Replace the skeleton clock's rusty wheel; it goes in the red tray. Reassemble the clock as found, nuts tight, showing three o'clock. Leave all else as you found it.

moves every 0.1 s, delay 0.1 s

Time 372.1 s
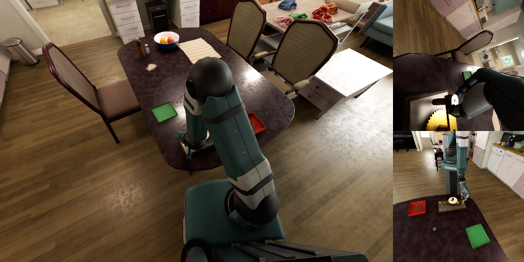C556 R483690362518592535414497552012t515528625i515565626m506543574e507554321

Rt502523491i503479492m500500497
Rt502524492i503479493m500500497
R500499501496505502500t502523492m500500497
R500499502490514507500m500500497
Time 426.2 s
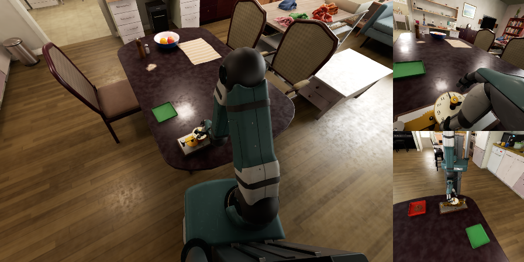C556 R506684373453586519533498594081t515498624i524595625m506594625e526553328

Rm500501500
R500496500
R499488501
R500482500500499499500
R500479498500496496500
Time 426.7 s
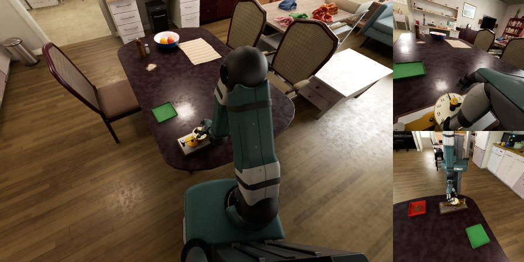C556 R506682373453586519533498594081t515499624i524595625m506595625e526551326

R501479498500493493500
R501478497499491491500
R501478496499490490500
R501477496500489489500
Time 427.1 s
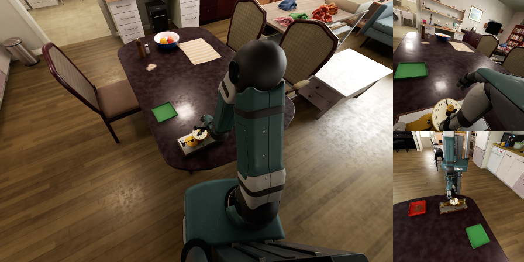C556 R507673372460591515525495597081t515499624i524595625m506595625e529542315

R501478496500488488500
R501478496499488488500
R501478495499488489500
R501479495499488489500
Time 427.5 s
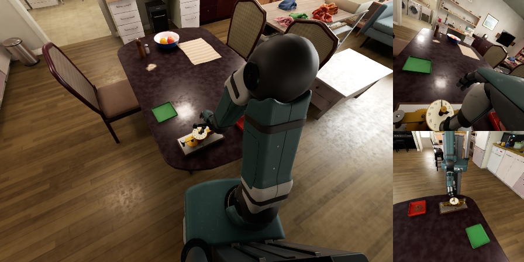C556 R508663370474596508507493600081t515499624i524595625m506595625e532535302

R501480496500488490500
R501481496500488490500
R501483496499489491500
R501486497499491492500
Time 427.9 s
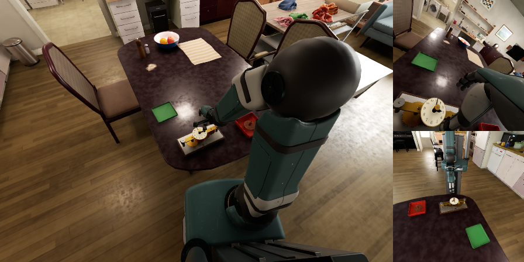C556 R509655368489599504488494599081t515499624i524595625m506595625e534531291

R501489498500492494500
R500493498500494495500
R500496498499496497500
hold
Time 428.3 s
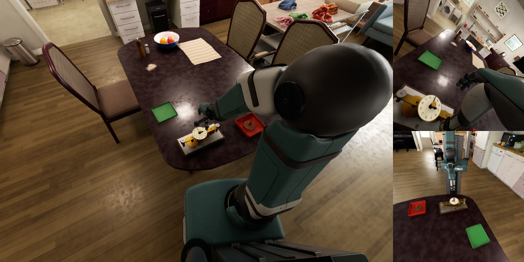C556 R510650367498600503475497597081t515499624i524595625m506595625e536529285

hold
hold
hold
hold
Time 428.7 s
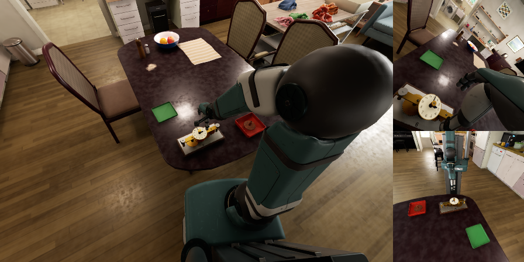C556 R510649367499600502474498597081t515499624i524595625m506595625e536529285

hold
hold
hold
hold
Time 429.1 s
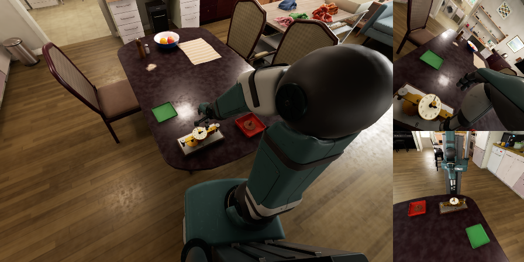C556 R510649367499600502474498597081t515499624i524595625m506595625e536529285

hold
hold
hold
hold
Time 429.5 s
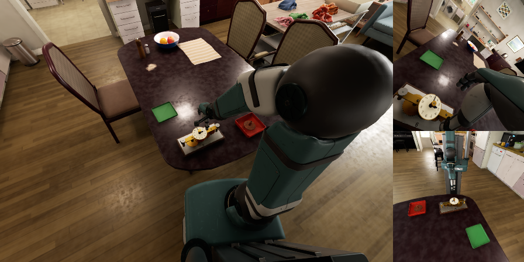C556 R510649367499600502474498597081t515499624i524595625m506595625e536529285

done
